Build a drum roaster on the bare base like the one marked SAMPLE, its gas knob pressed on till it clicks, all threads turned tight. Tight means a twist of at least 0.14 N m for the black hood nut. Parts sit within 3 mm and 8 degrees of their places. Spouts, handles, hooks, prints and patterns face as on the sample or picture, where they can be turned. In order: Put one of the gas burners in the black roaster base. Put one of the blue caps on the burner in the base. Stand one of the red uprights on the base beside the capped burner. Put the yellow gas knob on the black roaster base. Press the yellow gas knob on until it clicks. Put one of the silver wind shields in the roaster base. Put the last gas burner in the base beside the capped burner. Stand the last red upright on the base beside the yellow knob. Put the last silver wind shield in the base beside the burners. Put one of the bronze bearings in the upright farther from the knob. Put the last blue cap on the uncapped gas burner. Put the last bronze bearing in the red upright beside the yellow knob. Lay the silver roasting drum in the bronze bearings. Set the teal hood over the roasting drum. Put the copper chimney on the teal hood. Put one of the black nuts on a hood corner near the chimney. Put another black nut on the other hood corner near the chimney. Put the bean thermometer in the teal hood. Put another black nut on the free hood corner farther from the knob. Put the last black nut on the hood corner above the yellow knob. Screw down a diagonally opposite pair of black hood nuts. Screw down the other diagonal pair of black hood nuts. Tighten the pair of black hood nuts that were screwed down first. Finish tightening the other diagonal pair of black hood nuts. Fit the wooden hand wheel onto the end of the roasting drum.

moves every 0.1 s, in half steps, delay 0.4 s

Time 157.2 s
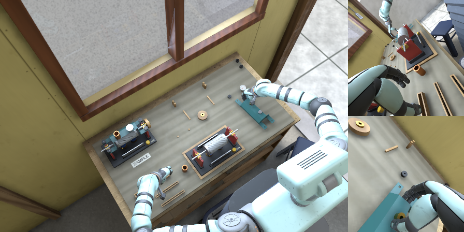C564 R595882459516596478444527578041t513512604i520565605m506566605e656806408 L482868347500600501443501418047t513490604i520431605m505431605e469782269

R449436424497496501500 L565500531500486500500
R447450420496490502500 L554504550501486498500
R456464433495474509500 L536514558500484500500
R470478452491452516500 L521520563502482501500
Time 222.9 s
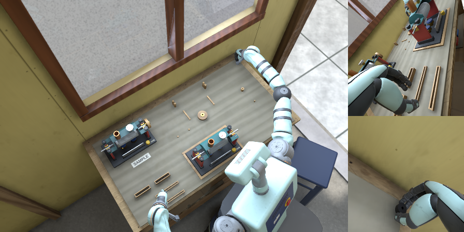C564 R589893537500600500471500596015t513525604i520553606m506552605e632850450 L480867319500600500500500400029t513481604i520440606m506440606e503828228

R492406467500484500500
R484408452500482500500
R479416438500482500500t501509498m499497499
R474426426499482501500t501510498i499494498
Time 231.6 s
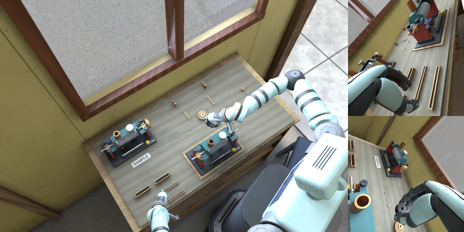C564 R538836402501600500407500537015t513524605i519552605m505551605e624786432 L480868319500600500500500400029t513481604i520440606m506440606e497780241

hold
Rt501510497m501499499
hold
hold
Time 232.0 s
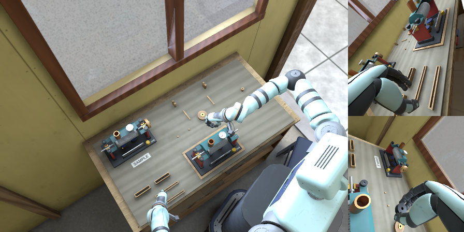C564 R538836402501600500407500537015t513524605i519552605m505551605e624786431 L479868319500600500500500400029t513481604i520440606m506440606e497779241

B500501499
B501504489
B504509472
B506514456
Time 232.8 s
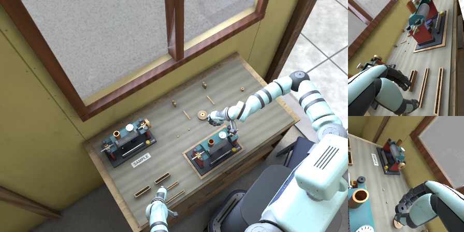C564 R542836405500600500409500542015t512524604i519552605m506552605e627786430 L478867325500600500494500400029t513481604i520440606m506440606e492779245

B506513458
B503508474
hold
hold
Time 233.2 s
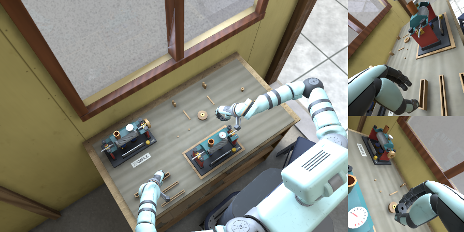C564 R551836412501600500419501558015t512524604i519552605m506552605e641786421 L475868345500600500476500403029t513481604i520440606m506440606e475780263

hold
hold
hold
hold
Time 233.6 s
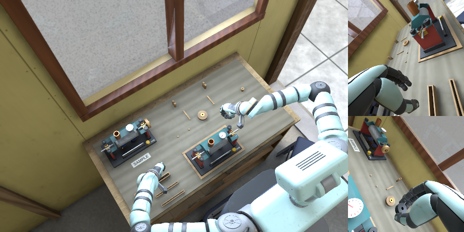C564 R556836414501600500423501563015t512524604i519552605m506552605e647786416 L475868352500600500470500405029t513481604i520440606m506440606e468779273

hold
hold
hold
R513498489500498500500
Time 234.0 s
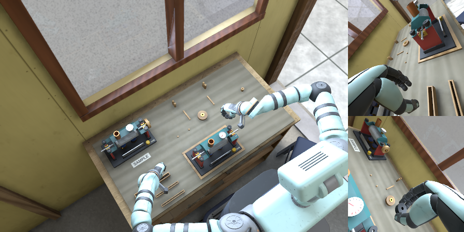C564 R556836414501600500423500563015t512524604i519552605m506552605e647786416 L475867352500600500470500405029t513481604i520440606m506440606e469779272

R525502478500494500500
R537508464500488500500
R549516452500480500500
R554536448499474502500
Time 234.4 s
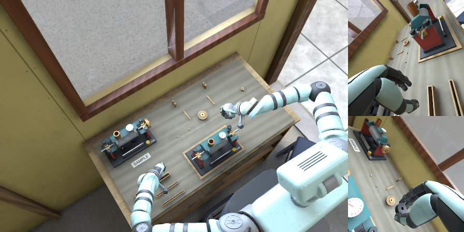C564 R556836414501600500422500563015t512524604i519552605m506552605e647786416 L475867352500600500470500405029t513481604i520440606m506440606e469779272

R549558452499472502500
R534570467500474500500
R516568484500480500500
R506552494498490499500
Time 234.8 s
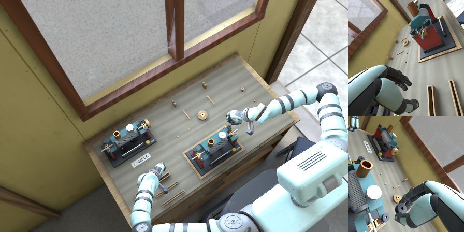C564 R564840405500600500416500554015t512524604i519552605m506552605e654787415 L475867352500600500470500405029t513481604i520440606m506440606e469779272

R501534498498496499500
R501516498
R501504498
R503498499
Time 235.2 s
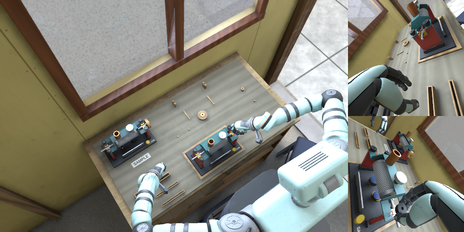C564 R570855399500600500408500538015t512524604i519552605m506552605e662794411 L475867352500600500470500405029t513481604i520440606m506440606e469779272

hold
hold
hold
R500500500499500502500
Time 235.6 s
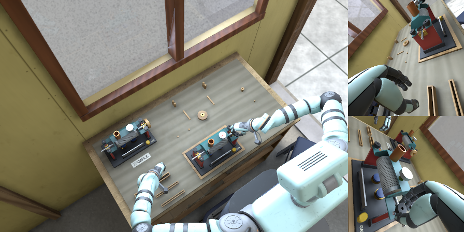C564 R570858399500600499407500537015t512524604i519552605m506552605e662797410 L475867352500600500470500405029t513481604i520440606m506440606e469779272

R499504502496500502500
R501506503496500502500
R502508501
R501508498
R502510497
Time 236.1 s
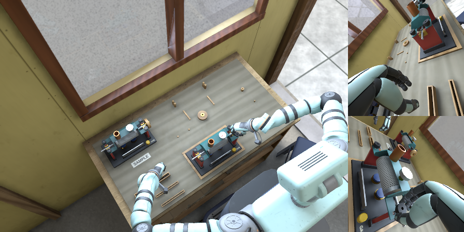C564 R570859400500600499407500538015t512524604i519552605m506552605e662797410 L475867352500600500470500405029t513481604i520440606m506440606e469779272

R503510499
R503508499
hold
hold
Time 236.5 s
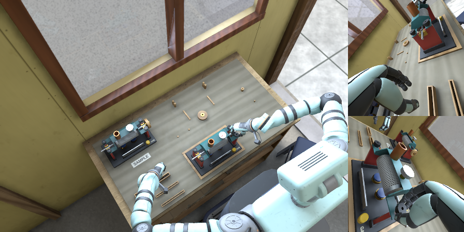C564 R570861400499600497407500537015t512524604i519552605m506552605e662798410 L475867352500600500470500405029t513481604i520440606m506440606e469779272

hold
Rt501505499i500496499m500499500
Rt500499500i500499500m500499500
Ri500501500m500501500
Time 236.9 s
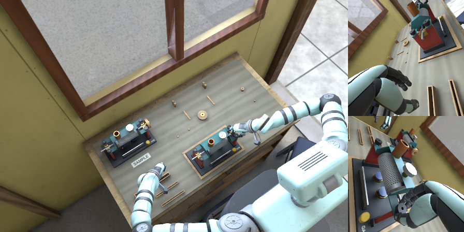C564 R570863400499600497407500538017t512523605i520553606m506552605e662800409 L475867352500600500470500405029t513481604i520440606m506440606e469779272

Rt500498500i499502500m500502500
Rt500498500i499502500m500503500
Rt500497500i500503500m500504500
Rt500496500i500506500m500506500
Ri501505500
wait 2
Rt501500500m499501500
hold
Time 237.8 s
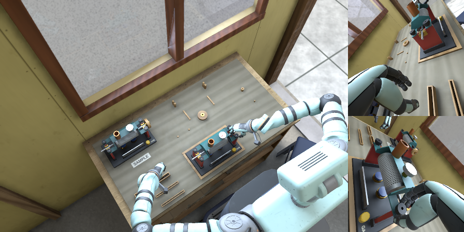C564 R570863400499600497407500538025t512519605i519558606m506557605e662800409 L475867352500600500470500405029t513481604i520440606m506440606e469779272

R501488498
R501470498
R503460499
R503458499
R501468498
R501484498
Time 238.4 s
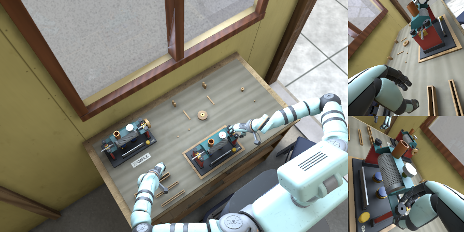C564 R570862400499600497407500538029t513518605i520560606m505560605e662799409 L475867352500600500470500405029t513481604i520440606m506440606e469779272

hold
hold
hold
Lt500501500i500498500m500500499
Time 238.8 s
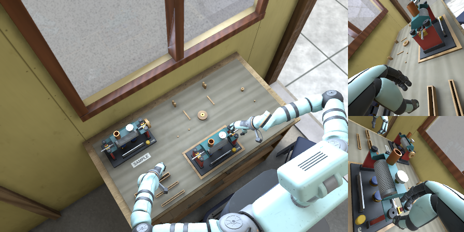C564 R570854400499600498407500538029t513518605i520560606m505560605e663795411 L475867352500600500470500405029t513481604i520440606m506440606e469779272

Lt500507501i499491501m499507496
Lt500517501i496481501m498519481
Lt500525500i494475499m499523466
Lt501524498i495479497m501516465
Li496488497m502506477
Lt500507498m500500489
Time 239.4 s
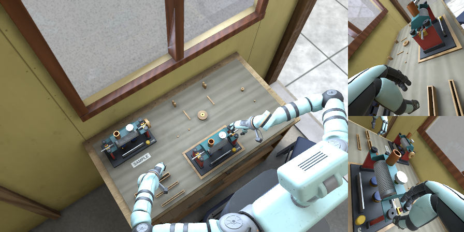C564 R570854400499600497407500538029t513518605i520560606m505560605e663794411 L475867352500600500470500405032t512484605i520435606m505444603e469779272

Lm500500495
Lm500500497
Rt500499500i500502500
Rt500493501i499509501m500493497
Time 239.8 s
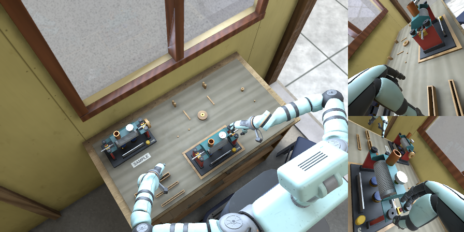C564 R570854400499600497407500538029t513518605i520560606m505560605e663794411 L475867352500600500470500405059t513509604i514411604m505464567e469779272

Rt499483501i496519501m499480481
Rt500475500i496525499m500478468
Rt500477498i495521497m501485466
Ri496512497m501494477
Rm500499487
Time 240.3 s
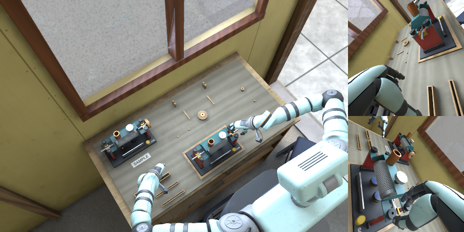C564 R570854400499600497407500538031t513517605i520562606m505559605e663794411 L475867352500600500470500405061t513511603i513411604m505464563e469779272

hold
hold
Le501510494
Rm500500499 L503498499e504524486
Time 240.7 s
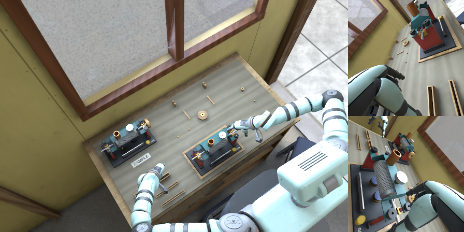C564 R570854400499600497407500538058t513492604i515588604m505537569e663794411 L475867352500600500470500405061t513511603i513411604m505464563e469779272

Le506534478
Le508540479
Le509542480
Le512544479
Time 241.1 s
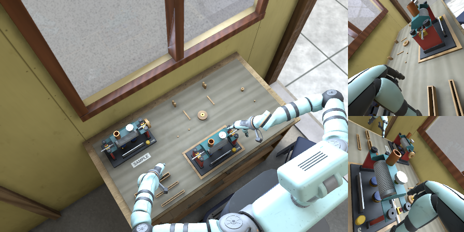C564 R570854400499600497407500538061t513490603i513589604m505537563e663794411 L475867352500600500470500405061t513511603i513411604m505464563e469780272

Le510536483
Re494494503
hold
hold
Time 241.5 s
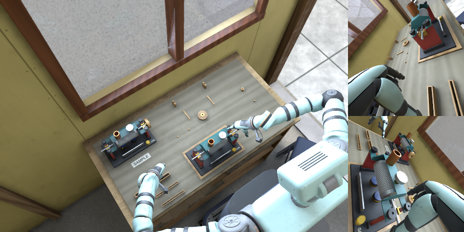C564 R570854400499600497407500538061t513490603i513589604m505537562e663794411 L475867352500600500470500405061t513511603i513411604m505464563e470788267

hold
Re502508497
Re507528488
Re511546481
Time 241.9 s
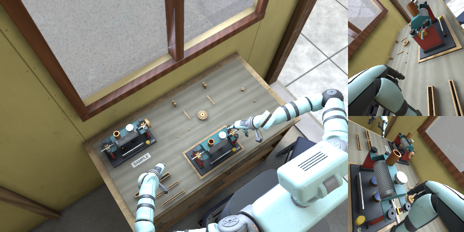C564 R570854400499600498407500538061t513490603i513589604m505537562e662793412 L475867352500600500470500405061t513511603i513411604m505464563e472793265

Re513554475
Re510556471
hold
Re500514493
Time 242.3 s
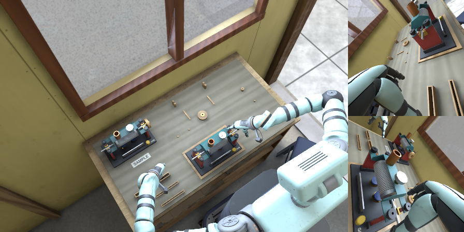C564 R570854400499600497407500537061t513490603i513589604m505537562e663796410 L475867352500600500470500405061t513511603i513411604m505464563e472792265

hold
hold
hold
R501488498500496500500t500505501i499495501 L501488498t500490501i500505501
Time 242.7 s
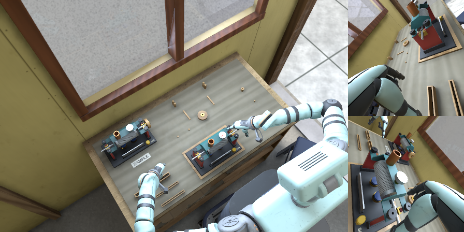C564 R570854400499600497407500537061t513490603i513589604m505537562e665806406 L475867352500600500470500405061t513511603i513411604m505464563e472792265

R501480498500488500500t500511501i499489501 L503478499t500484501i500511501
R502482501499476502500t500512501i499486501 L506468501500496500500t500485501i500511501
R501488503499464502500t500513500i500486500 L511460504500490500500t500488500i500512500
R501490503502450501500t500511500i500487500 L524454514500480500500t500488500i500513500
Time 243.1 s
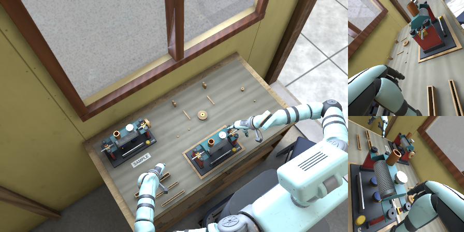C564 R570854400499600497407500538061t513490603i513589604m505537562e665807405 L475868352500600500470500405061t513511603i513411604m505464563e472793265

R500488504502442501500t500512500i500487500 L537456524500474500500t500488500i500513500
R499488506501440503500t500503500i500498500 L552464533500470500500t500494500i500511500
R497490505501438503500t500506500i500496500m500500499e479484511 L563472539500466500500i500505500
R496492507502436501500t500500499m501500500e472498509 L565478543500462500500t500499500i500504500
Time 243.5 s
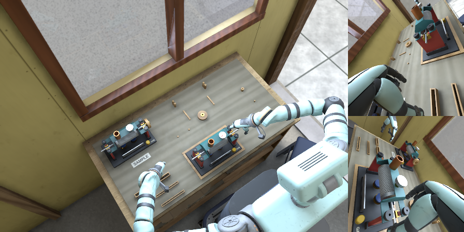C564 R570851400499600497402500521041t513502605i512575605m505537562e666801407 L476861353500600500473500404039t513495604i513423605m505464563e471789264

R496494507502436501500t500503500i500495500 L564482545501462498500t500498500
R496494507501436503500t500504500m500500501 L567486544501464498500t500499500i500502500
R494496506499436502500 L569490545500464500500t500494499i500507499m500500498
R494496506500436500500t500501500 L567492544502464501500t500499500i500501500m500500499
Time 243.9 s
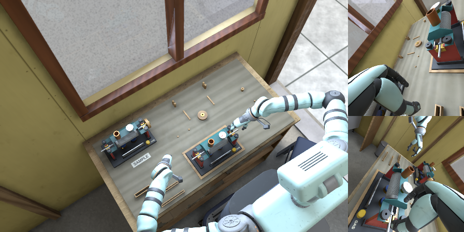C564 R569849401499600498403498476029t513511605i512566605m505537562e664795411 L487854360499600499495499400023t513485605i513437605m505464563e470788268

R496496507502436501500t500504500i500495500m500500499 L566496541502464501500t500494499i500505499m500500499
R496498507502436501500t500501500i500499500m500500499 L561500538500468500500t500501500i500497500m500500501
R494498506502438501500t500503500i500497500 L554508534500476500500
R494498506502438501500t500501500i500502500m500500501 L539518525502486501500
